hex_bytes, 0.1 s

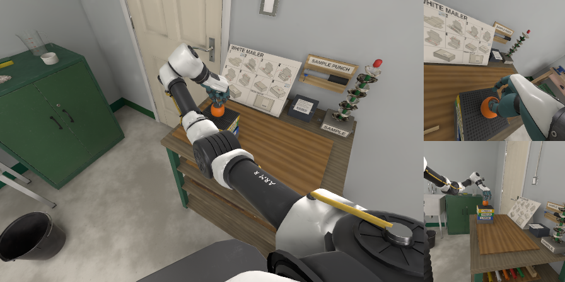R 17 455 612, 0 99 11, 96 -3 26, 3, tips 15 41 124, 21 83 125, 6 35 74, -10 57 119, -21 39 60. Base. Head -24 49. Camera 695, 0 76 66, 100 0 0

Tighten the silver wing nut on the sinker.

7F78118078287FD913FFF80A8447D98008008008008008007F47FB7FD800800800800800800800800
